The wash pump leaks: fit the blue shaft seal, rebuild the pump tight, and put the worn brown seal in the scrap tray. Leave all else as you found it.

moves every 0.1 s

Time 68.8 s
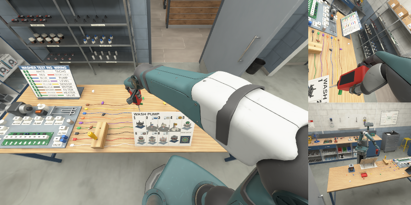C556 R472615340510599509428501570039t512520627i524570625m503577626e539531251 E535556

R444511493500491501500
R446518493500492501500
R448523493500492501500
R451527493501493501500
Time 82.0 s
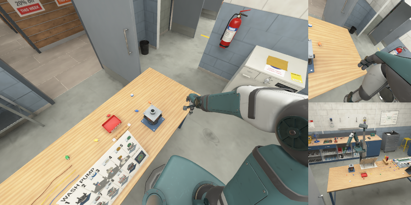C556 R555653347500600500506500600082t515498624i523595626m507595625e553533259 E535556

B545500500
B552500500
B558500500
B563500499
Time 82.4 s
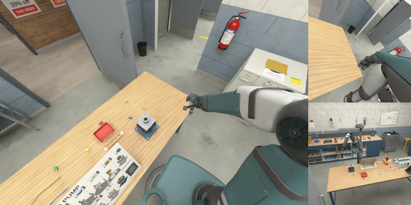C556 R555653347500600500506500600082t515498624i523595626m507595625e552533258 E535556

B566500499
B569500499
B572500500
B573500500
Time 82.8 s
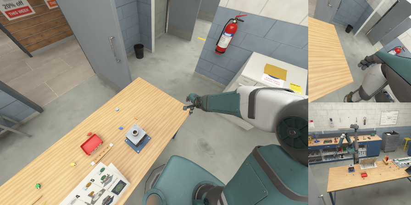C556 R555653347500600500506500600082t515498624i523595626m507595625e552533258 E535556

B571500499
B569500499
B566500499
B562500500
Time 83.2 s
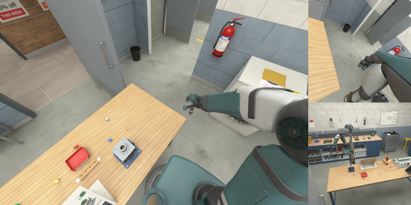C556 R555653346500600500506500600082t515498624i523595626m507595625e552533258 E535556

B557500500
B551500500
B544500499
B536500500
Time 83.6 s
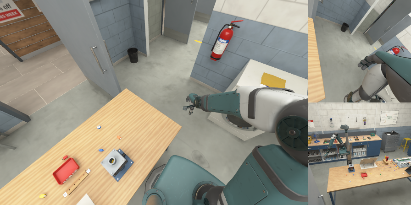C556 R555653346500600500506500600082t515498624i523595626m507595625e553533259 E535556

B528500500
B519500500
B510500500
B503500502
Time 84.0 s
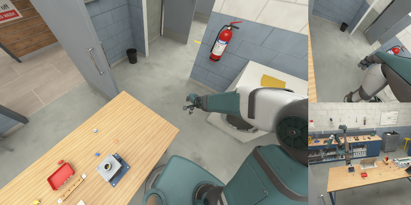C556 R555653346500600500506500600082t515498624i523595626m507595625e554533260 E535556

B500500508
B499500517
B499500526
R499500500 B500500534
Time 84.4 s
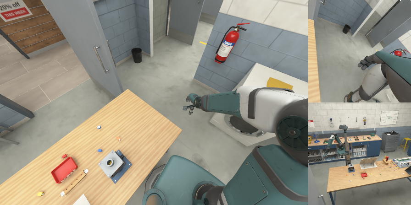C556 R555653346500600500506500600082t515498624i523595626m507595625e554533261 E535556

B500500542
R499500500500499500500 B500500549
B500500555
B500500562
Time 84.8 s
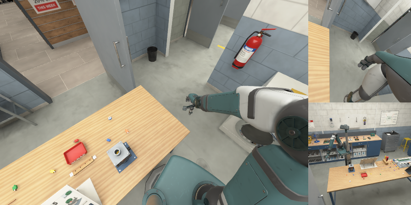C556 R554653346500600500505500600082t515498624i523595626m507595625e555533261 E535556

B500500568
B500500573
B500500577
B500500580
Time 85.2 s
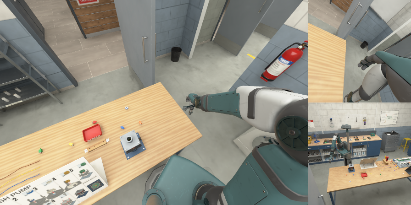C556 R554653346500600500505500600082t515498624i523595626m507595625e555533261 E535556

B500500583
B500500585
R499500500 B500500586
B500500585
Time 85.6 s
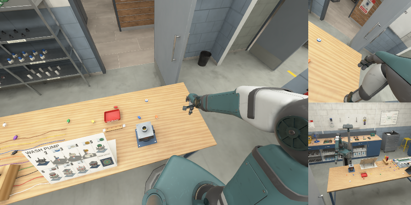C556 R554653347500600500505500600082t515498624i523595626m507595625e555533261 E535556

B500500584
B500500583
B500500581
B500500577
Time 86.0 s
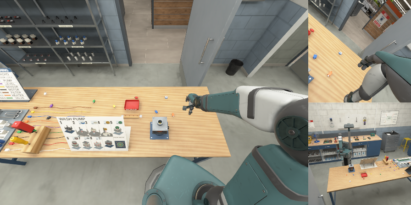C556 R554653347500600500505500600082t515498624i523595626m507595625e555533261 E535556

B500500572
B500500567
R501500500 B500500561
B500500555
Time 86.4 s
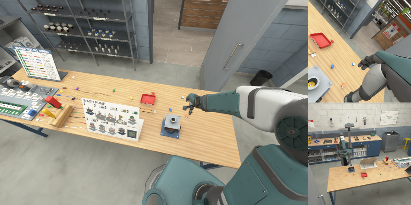C556 R554653347500600500505500600082t515498624i523595626m507595625e555533261 E535556

B500500549
B500500542
B500500533
R501499499 B500500525
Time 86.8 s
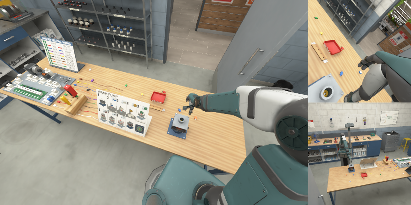C556 R555653347500600500505500600082t515498624i523595626m507595625e554533261 E535556

B500500516
R501500500500500500500 B500500508
hold
hold
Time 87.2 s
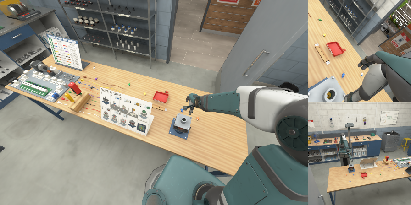C556 R555653347500600500505500600082t515498624i523595626m507595625e554533261 E535556

hold
R500493499t500503500m500497500
R500488499t500506500i500497499m500495500
R499498497t500506500m500495500
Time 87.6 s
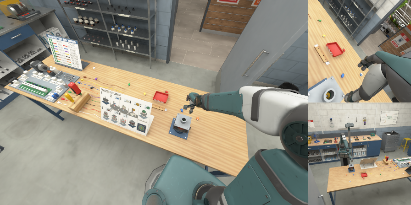C556 R555650346500600500505500600075t515502624i523593625m506592625e554532259 E535556

R498514495t500505500i500497500m500495500
R498531493t500505500i500498500m500498500
R497541491500499500500t501515500i500492501m500493500
R496546489t500505500i500497500m500498500
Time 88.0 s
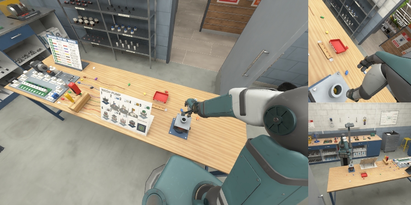C556 R554664343500600500504500600060t515512624i523587626m506586625e554535266 E535556

R496545489t500497500m500499500
R497537491m500502500
R498527493
R499514496
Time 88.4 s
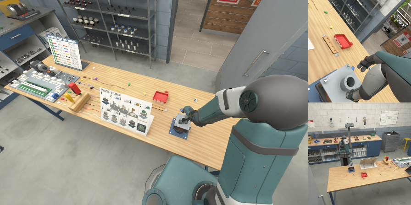C556 R553678340500600500504500600066t515507624i523588625m506587625e554543279 E535556

hold
R500500500
hold
R500501500
R500504500500499500500
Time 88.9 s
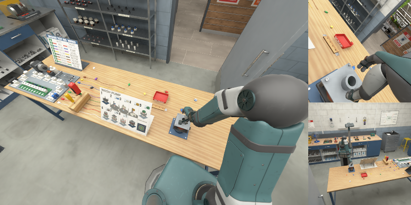C556 R552679339500600500504500600066t515506624i523588625m506587625e554543281 E535556

R499509501
R499514501
R500518500500500500500
R501516500
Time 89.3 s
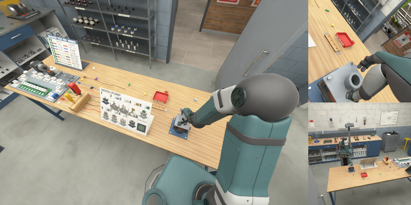C556 R552684340500600500503500600067t515506624i523588625m506587625e554547286 E535556

R501512500
R500507500
hold
hold
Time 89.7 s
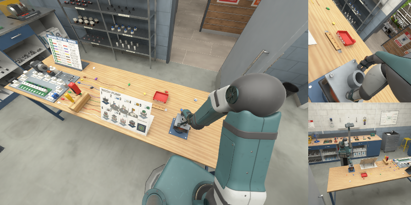C556 R552688340500600500503500600067t515506624i523588625m506587625e554550289 E535556

hold
Rt500506500i500495500m500495500
hold
Rm500495500
Rt500505500i500495500m500495500
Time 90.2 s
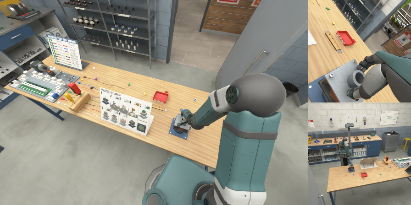C556 R552688340500600500503500600057t515511624i523583625m506583625e554550289 E535556

Rt500504500i500495500m500495500
Rt500504500i500495500m500495500
Rt500504500i501495500m500495500
Rt500504500i501495500m500495500
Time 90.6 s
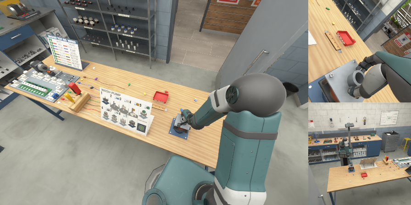C556 R552688340500600500503500600045t515516624i524577625m506576625e554550289 E535556

Rt500504500i500495500m500495500
Rt500504500i500495500m500495500
Rt500499500i500495500m500495500
Ri500495500m500495500
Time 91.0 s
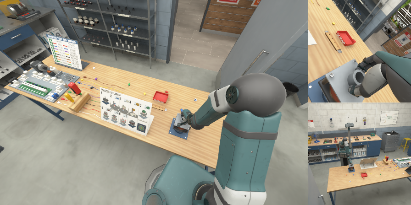C556 R552688340500600500503500600038t515518624i524571626m506571625e554550289 E535556

Ri500495500m500500499
Rt500499500i500494500m500501500
Ri500497500m500502500
Rt501517497i499494498m500492498
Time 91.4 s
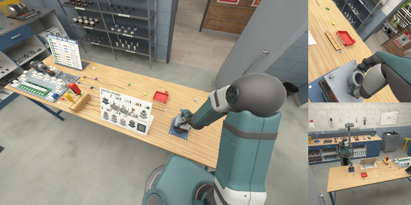C556 R552688340500600500503500600038t515516624i524567626m506571625e554550289 E535556

Rt502529493i498489496m499486495
Rt503534490i498485495m499484494
Rt503530491m499487495
Rt503531491i498483495m500486495
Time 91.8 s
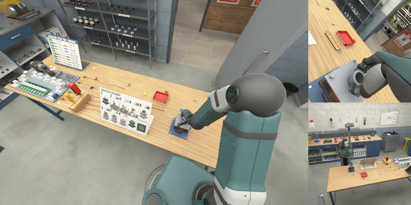C556 R552688340500600500503500600033t515520624i524567625m506568624e554550289 E535556

hold
hold
hold
hold
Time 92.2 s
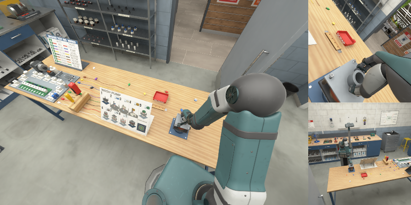C556 R552688340500600500503500600033t515520624i525567625m506568625e554550289 E535556

Rt504535489i496482494m499484494
Rt504539486i496480493m499482493
Rt504538486
Rt503531491i498484495m500486495
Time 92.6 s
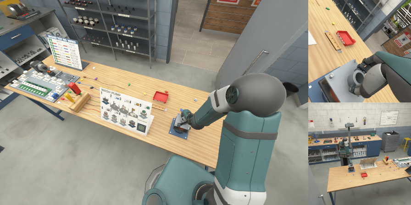C556 R552688340500600500503500600032t515520624i524567625m505567625e554550289 E535556

hold
hold
hold
hold
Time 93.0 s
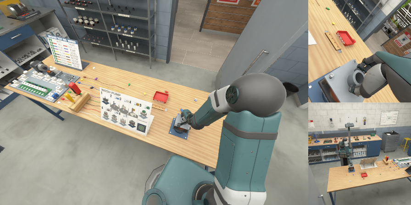C556 R552688340500600500503500600033t515520624i525567625m505567625e554550289 E535556

hold
Rt505531491
hold
hold
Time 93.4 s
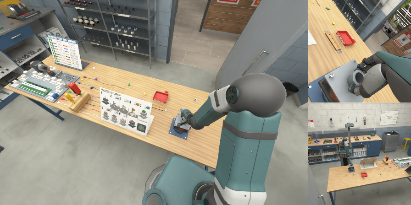C556 R552688340500600500503500600033t516520624i525567625m505567625e554550289 E535556

hold
Rt503531491
Rt502531491
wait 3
R500498500
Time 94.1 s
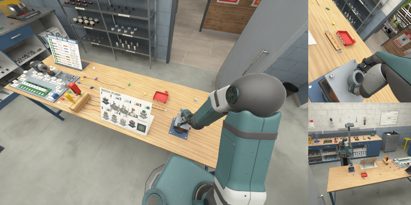C556 R552688340500600500503500600033t516520624i525567625m505567625e554550289 E535556

R500496500
R500495500
R500495500
R500496500
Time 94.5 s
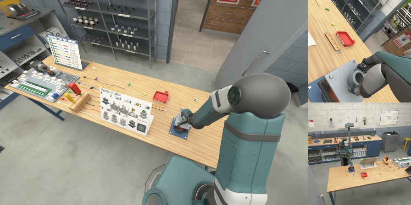C556 R552686340500600500503500600033t516520624i525567625m505567625e554549287 E535556

R500495500
R500495500
R500496500
R500497500
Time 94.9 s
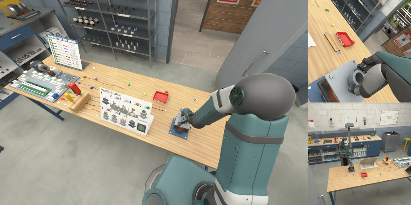C556 R552684340500600500503500600033t516520624i525567625m505567625e554547286 E535556

hold
R500498500
hold
hold
hold
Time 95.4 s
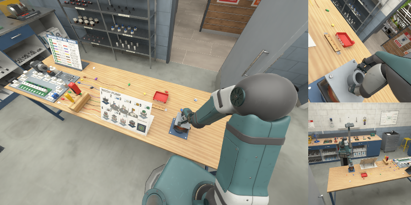C556 R552684340500600500503500600033t516520624i525567625m505567625e554547285 E535556

R500491500
R501483499
R506477498500502500500
R513477498500504500500
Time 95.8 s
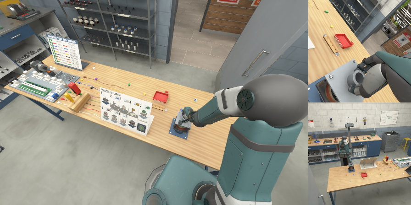C556 R553678340500600500504500600033t516520624i525567625m505567625e554543280 E535556

R525486497500507500500
R537498494500510500500
R547507492500513500500
R553512490500515500500
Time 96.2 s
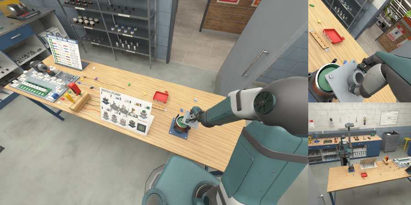C556 R567676338499600500518500598033t516520624i525567625m505567625e560541276 E535556

R554517487500515500500
R552522486500514500500
R547531487500513500500
R542539488500511500500
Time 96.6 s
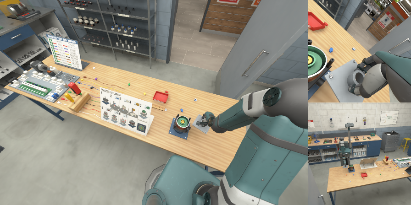C556 R587685333498600500538500593033t516520624i525567625m505567625e572548283 E535556

R534545489500509500500
R527549490500507500500
R519550492500505499500
R512547495
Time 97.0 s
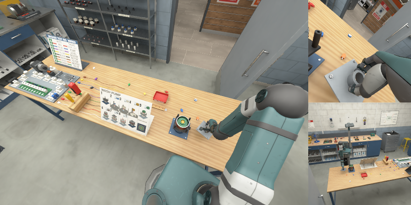C556 R598705329498600500548501588033t516520624i525567625m505567625e584564294 E535556

R506536497
R502524498
R500512499
hold
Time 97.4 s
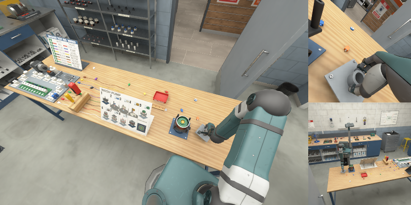C556 R599716329499600500548500588033t516520624i525567625m505567625e588575299 E535556

R500500500
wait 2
R500502500
R500504500
R500505500
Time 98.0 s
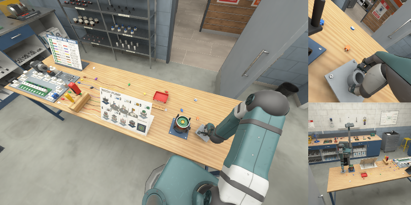C556 R599717329499600500548500588033t516520624i525567625m505567625e588577300 E535556

R500506500
R500506500
R500505500
R500505500
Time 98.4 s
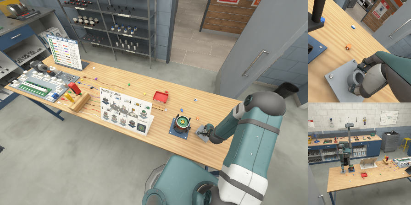C556 R599720329499600500548500588033t516520624i525567625m505567625e589579301 E535556

R500505500
R500503500
R500501500
hold
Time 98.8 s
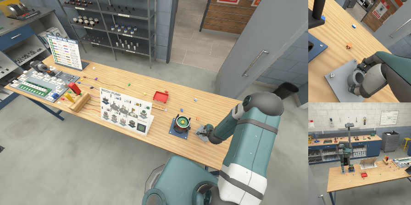C556 R599721329499600500548500588033t516520624i525567625m505567625e589580301 E535556

hold
hold
Rt503524494i498488496m500489496
Rt501508499i499496499m500496499
Rt500499500i500501500m500501500
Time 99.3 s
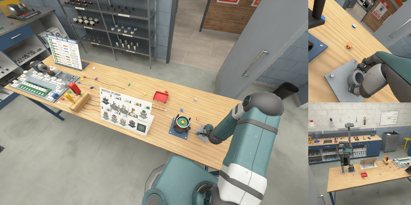C556 R599721329499600500548500588033t516519624i525567625m506567625e589581301 E535556

Rt500497500i500503500m500503500
Rt500496500i500505500m500505500
Rt500486500i500519500m500518500
Rt499476499i500528500m500528500
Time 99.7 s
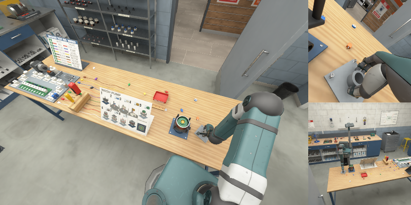C556 R599721329499600500548500588047t516513625i525575626m506574625e589580301 E535556

Rt499474498i499531499m501532500
hold
Ri499509498
Rt500498500
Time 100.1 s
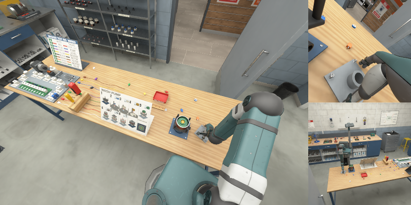C556 R599721329499600500548500588096t515488623i524605625m506606625e589580301 E535556

hold
hold
hold
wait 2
R500499500
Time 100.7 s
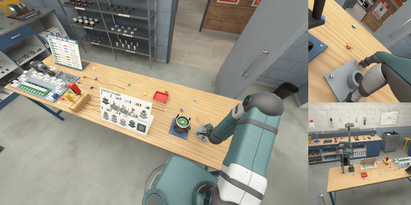C556 R599721329499600500548500588096t515487623i523603625m506606625e589580301 E535556

R500493500
R499484500
R498472500499499500500
R494463502499498500500
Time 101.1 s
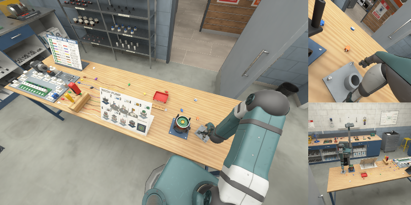C556 R599715329499600500548501588096t515487623i523603625m506606625e587574298 E535556

R484460505500495500500
R473462509500493500500
R464464511500490500500
R460466512500489500500
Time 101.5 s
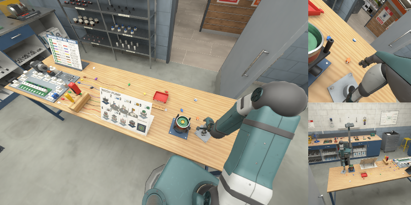C556 R589698332499600500539500592096t515487623i523603625m506606625e577559292 E535556

R456470511500488500500
R454474511500487500500
R454481511500487500500
R455488509500488500500
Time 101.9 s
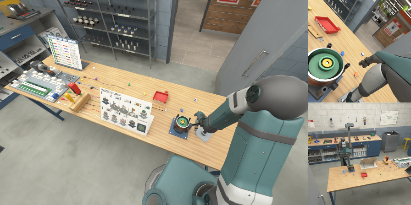C556 R571687336500600500521500598096t515487623i523603625m506606625e564549287 E535556

R459495507500490501500
R463499506500491501500
R468502505500492500500
R473504504500493500500
